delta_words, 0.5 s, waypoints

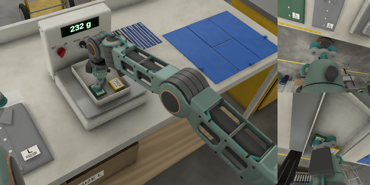R -73 758 684, -4 100 5, 25 -4 97, 40. L -280 505 373, 0 100 1, 82 0 57, 40. Camera 842, 7 75 65, 100 -9 0

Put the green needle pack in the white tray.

R right 41 up 92 near 46 tipnear 1 tipright 1 L right 0
